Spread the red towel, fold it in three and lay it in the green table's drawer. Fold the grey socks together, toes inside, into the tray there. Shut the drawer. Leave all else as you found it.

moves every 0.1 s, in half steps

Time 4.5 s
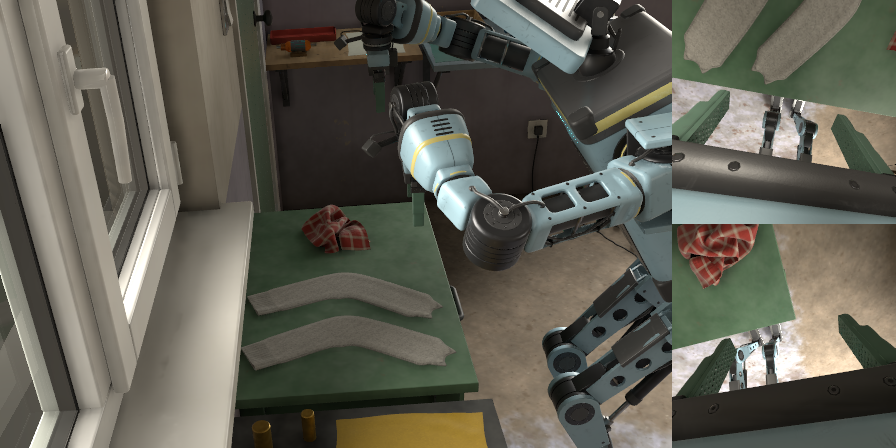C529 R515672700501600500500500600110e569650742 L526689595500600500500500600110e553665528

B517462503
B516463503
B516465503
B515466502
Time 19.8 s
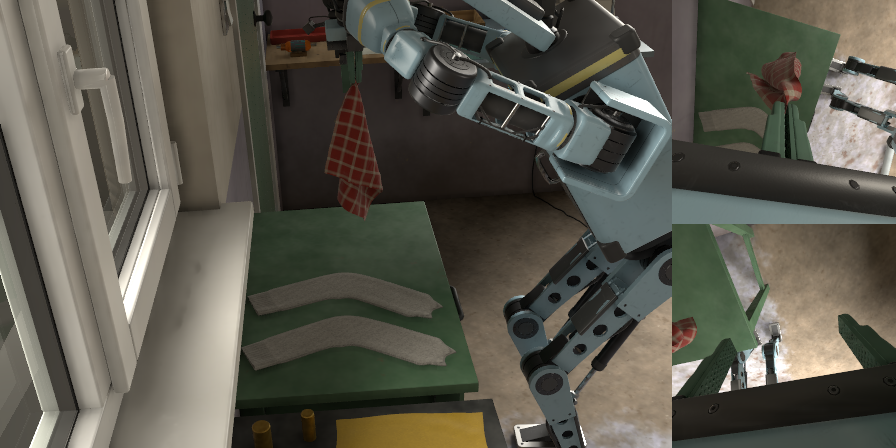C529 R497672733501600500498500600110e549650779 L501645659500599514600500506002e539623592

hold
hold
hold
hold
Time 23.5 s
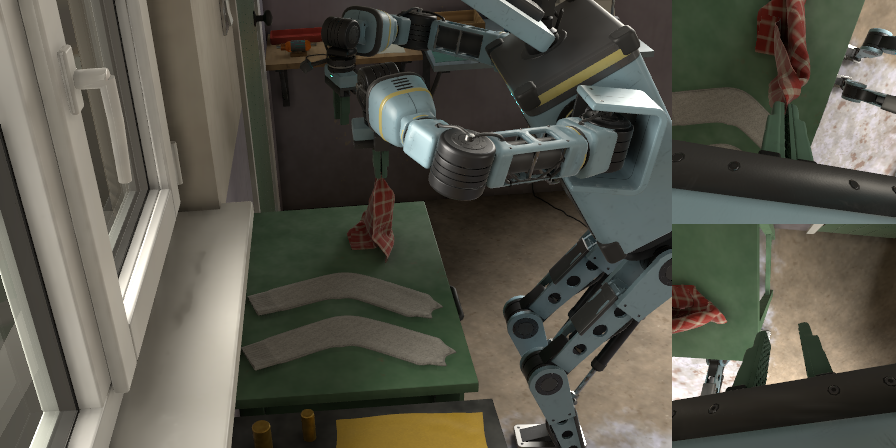C529 R493690713496600499465500594028e543651772 L513691632499599514600500505002e543647556

R495540458498484502500 L531574433498508500500
R493540452498484502500 L529570435496518500500
R493542448500484500500 L527566437496526502500
R493542446500484500500e479514466 L527562439496532502500
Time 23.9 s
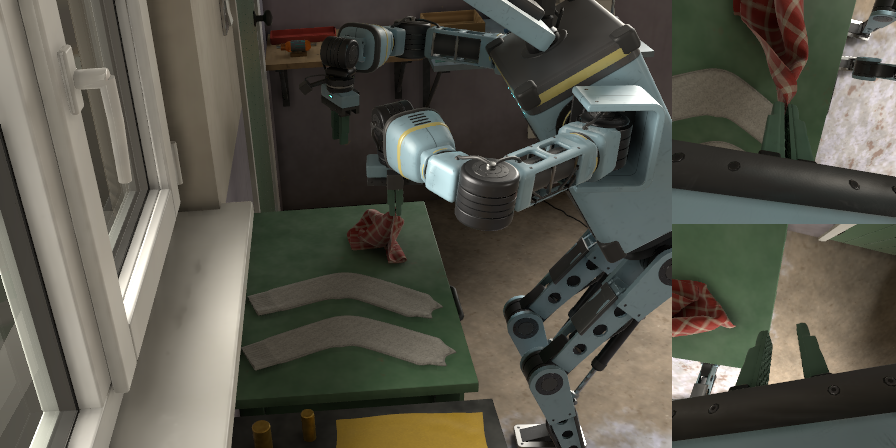C529 R491699702496600497454500589028e539655766 L519706618500599512600501490002e551655543

R495542446500484500500e481512466 L527560439494536500500
R495540446500484500500 L527558443494536500500
R495536450500484500500 L523550446494534502500
R497530462500488500500 L519540458496526502500
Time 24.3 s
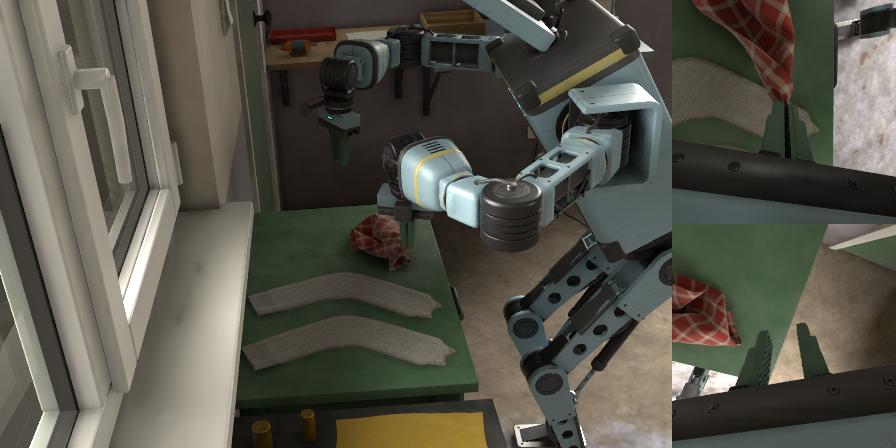C529 R490707691496600497444500583028e535658757 L525718606502600508594500465002e559661534

R498518476500494502500 L511526474496516502500
R500508490 L504512488498508500500
R500502498500498500500
L500500500
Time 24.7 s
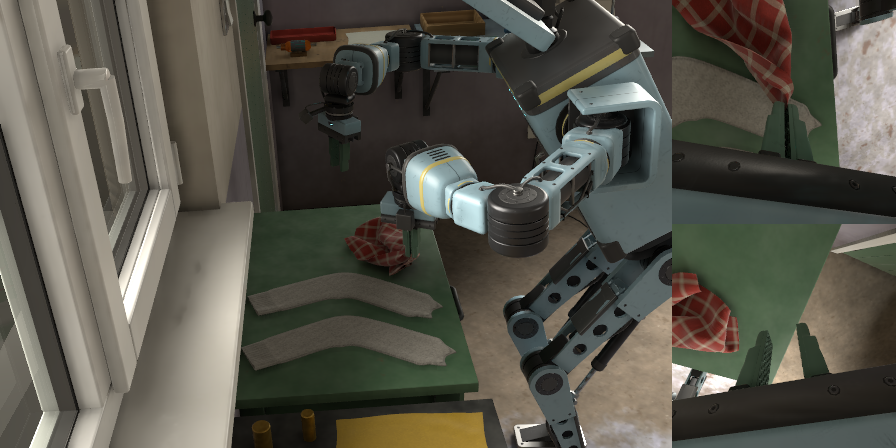C529 R490709689496600497442500581028e534660755 L526720604503600507592500460002e562663532

hold
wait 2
R500504488500502500500
R503510474500504500500
R507518452500506500500
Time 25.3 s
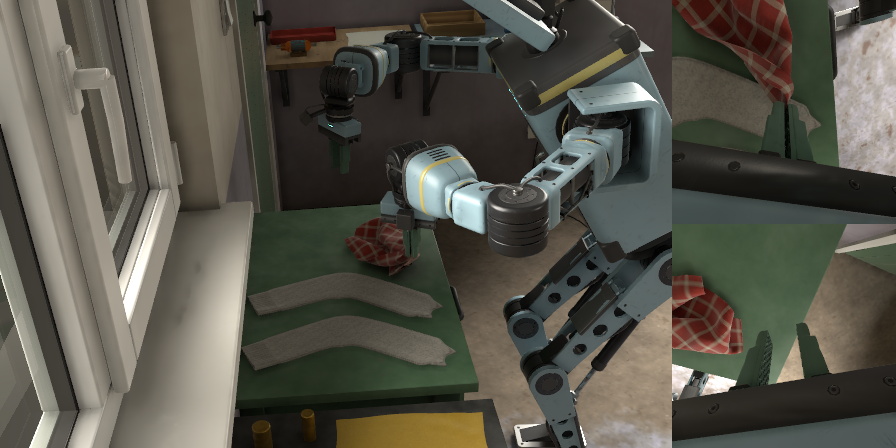C529 R491710686496600497443500582028e533660753 L526720604503600507592500460002e562663532

R509526436500508500500
R512532422500510498500e481510438
R514534414502510498500e481510428 Le500494502
R514532410502510500500e486514422
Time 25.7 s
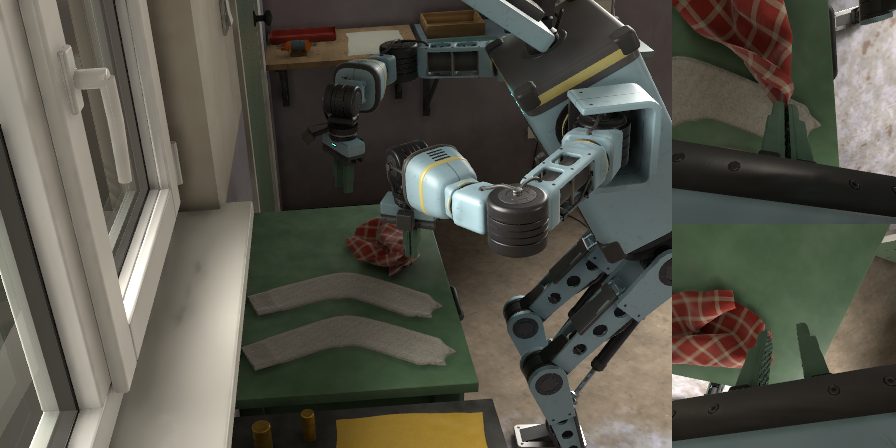C529 R493716671497600498449500586028e529663740 L526720604503600506592500460002e562662532

R514534410500510500500e490516422
R514534412500510498500
R514534414500510498500
R514530418500510500500
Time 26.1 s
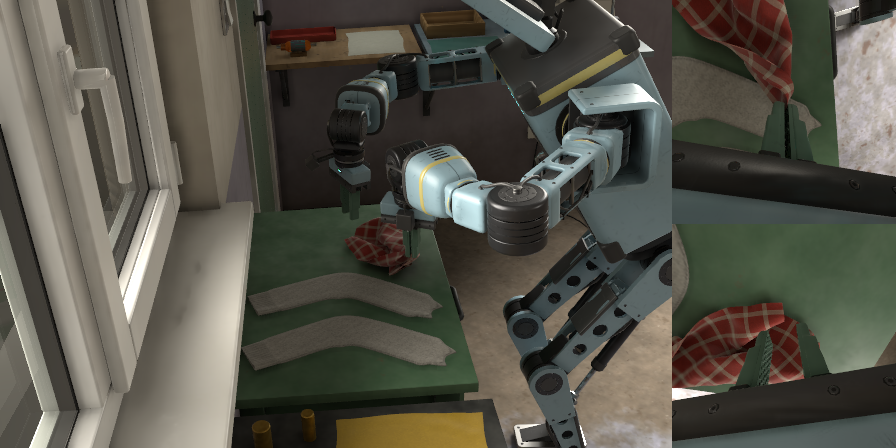C529 R496723652498600499455500590028e528667722 L526720604503600506592500460002e562662532

R511528428500510500500
R509520446
R505514466500504500500
R500506484
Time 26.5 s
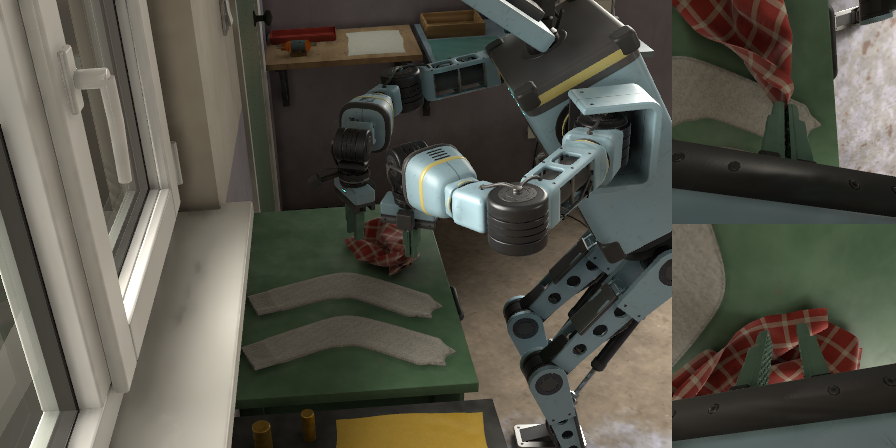C529 R498728640499600499460500592028e529670710 L526720603503600507592500460002e562662532

hold
hold
hold
R502508502
R504520502
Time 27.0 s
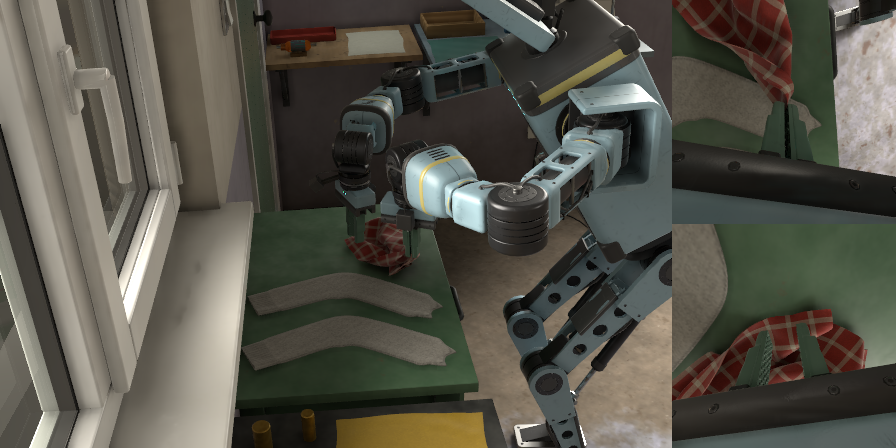C529 R498729639498600499461500592028e530670710 L526720604503600507592500460002e562662532

R506536504e502512504
R506546504
R504544504500498500500
R502538502
